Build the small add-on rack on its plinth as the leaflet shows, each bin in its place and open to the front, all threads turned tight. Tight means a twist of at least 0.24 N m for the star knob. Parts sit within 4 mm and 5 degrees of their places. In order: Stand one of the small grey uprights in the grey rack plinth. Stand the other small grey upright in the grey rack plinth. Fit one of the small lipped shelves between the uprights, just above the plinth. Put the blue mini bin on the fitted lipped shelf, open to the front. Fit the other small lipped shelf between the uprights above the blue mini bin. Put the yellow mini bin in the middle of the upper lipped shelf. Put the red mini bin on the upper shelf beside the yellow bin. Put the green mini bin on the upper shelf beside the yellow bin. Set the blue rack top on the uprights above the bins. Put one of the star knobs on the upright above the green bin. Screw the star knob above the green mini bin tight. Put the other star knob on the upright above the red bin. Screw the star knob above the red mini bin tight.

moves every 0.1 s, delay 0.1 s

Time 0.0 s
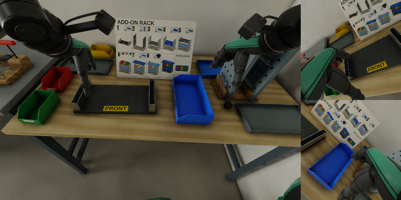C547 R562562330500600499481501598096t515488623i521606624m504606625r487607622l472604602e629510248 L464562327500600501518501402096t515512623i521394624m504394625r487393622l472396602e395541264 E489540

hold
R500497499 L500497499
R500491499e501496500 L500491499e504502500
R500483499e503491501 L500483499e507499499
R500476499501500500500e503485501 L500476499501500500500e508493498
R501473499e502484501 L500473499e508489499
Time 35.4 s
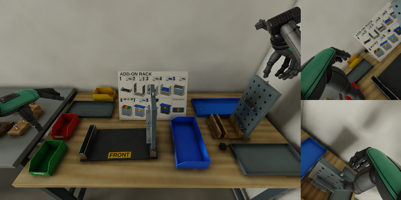C539 R632567374500600501600500510040t515519624i521574625m503574625r487575622l472577610e601549291 L420580331512592537472539412096t515512623i521394624m504394625r487393622l472396602e412600230 E500538

R500499500
hold
R500501500
R500508501500501500500
R501517503
R501524502501501500500
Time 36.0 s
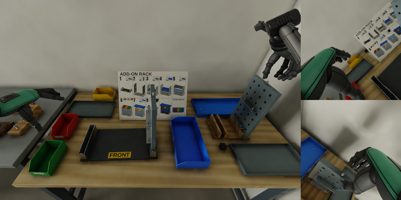C539 R632569374500600500600500509040t515519624i521574625m503574625r487575622l472577610e601550291 L420580332512592537472539412096t515512623i521394624m504394625r487393622l472396602e412600230 E500538

R500527501
R500528500
R500527500
R500523500
R500518500
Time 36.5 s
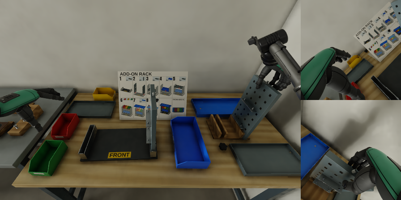C539 R632583375500600501600500508040t515519624i521574625m503574625r487575622l472577610e601556290 L420580331512592537472539412096t515512623i521394624m504394625r487393622l472396602e412600230 E500538

R500510500
R500504500
hold
hold
Rt500503500i500497500m501497500r500497500l500498500
R500499500t500505500i500495500m501495500r500494500l500496500
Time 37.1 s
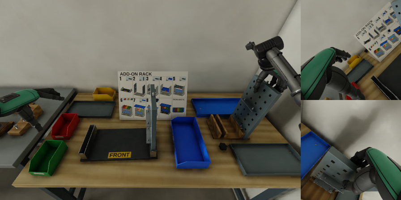C539 R632587375500600501600500508040t515519624i521574625m503574625r487575622l472577610e601559289 L420580331512592537472539412096t515512623i521394624m504394625r487393622l472396602e412600230 E500538

Rt500505500i500495500
Rt500505500i500495500m500495500r500494500l500496500
Rt500504500i500495500m500495500r500494500l500496500
Rt500504500i500495500m500495500r500494500l500496500
Rt500504500i500495500m500495500r500494500l500495500
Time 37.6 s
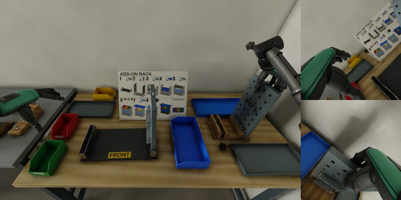C539 R632587375500600501600500508025t515526624i521567625m504567625r487566622l472571610e601558289 L420580331512592537472539412096t515512623i521394624m504394625r487393622l472396602e412600230 E500538

Rt500505500i500495500m500495500r500494500l500495500
Rt500504500i500494500m500495500r500494500l500494500
Ri500496500m500495500r500494500l500494500
Rt500500499i500500499m500495500r500494500l500494500
Rt500510497i500494498m500498499r500498499l500493500
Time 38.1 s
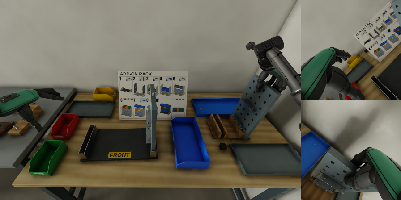C539 R632587375500600501600500508015t515530625i521560626m504559626r487558622l472563610e601558289 L420580331512592537472539412096t515512623i521394624m504394625r487393622l472396602e412600230 E500538

Rt502528490i499486495m500496497r501496498
Rt505541480i499479491m500492495r501494497
Rt505544477i499476489m500489494
hold
Rt505542478i498475489m501489495
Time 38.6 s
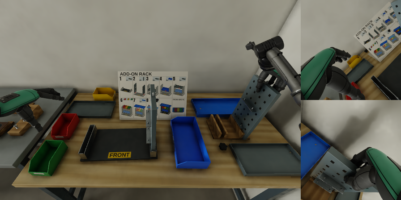C539 R632587375500600501600500509012t516532624i522559625m504558625r487557622l472556610e601558289 L420580332512592537472539412096t515512623i521394624m504394625r487393622l472396602e412600230 E500538

Rr501493497
R500498499
R500490500
R500478500
R499465500
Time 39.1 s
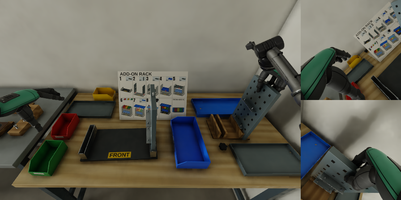C539 R632586375499600501600500509012t516533624i519560626m504559625r487556622l472556610e601558289 L420580331512592537472539412096t515512623i521394624m504394625r487393622l472396602e411600230 E500538

R499458499
R499462499t504541478i501473488
R499472499
R499486499t502540478i501472486r501496498
hold
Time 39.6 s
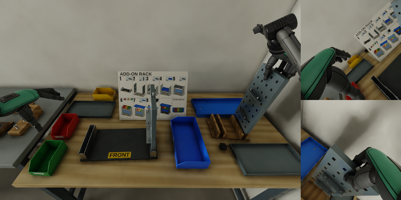C539 R632571375500600501600500508011t518534624i519561626m504558625r487554621l472556610e600551292 L420580331512592537472539412096t515512623i521394624m504394625r487393622l472396602e412600230 E500538

hold
hold
Rt501540478
hold
R499496499
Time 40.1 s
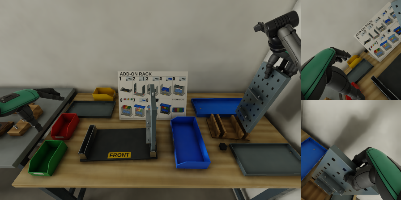C539 R632570375500600501600500508011t517533624i520561626m504558625r488555621l472556610e600550291 L420580331512592537472539412096t515512623i521394624m504394625r487393622l472396602e411600230 E500538

R499496498
hold
hold
Rt500540479
hold
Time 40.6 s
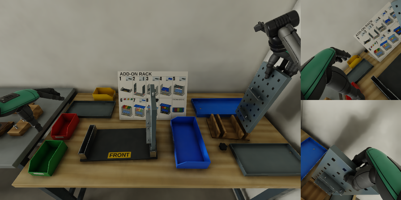C539 R632570375500600501600500508011t517533624i520561626m504558625r488555621l472556610e600550291 L420580331512592537472539412096t515512623i521394624m504394625r487393622l472396602e411600230 E500538

R498492501500497500500
R497483504499490500500
R497471505499484500500
R499461505500479500500
R502456499500476500500e512485493
